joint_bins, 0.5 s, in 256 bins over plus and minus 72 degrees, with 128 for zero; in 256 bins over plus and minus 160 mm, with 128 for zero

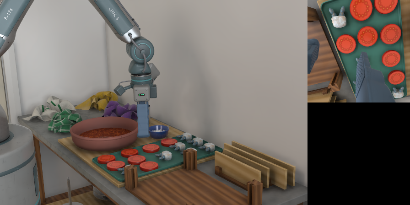R joints 5 29 117 2 33 14, 507 -41 138, 1 2 -100, 35 94 2, 66. Torso joints 232. Base. Camera 49 -1374 622, 33 90 -28, 93 -36 -4

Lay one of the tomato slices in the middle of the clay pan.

119 140 130 135 112 159 187 128 128 128 128
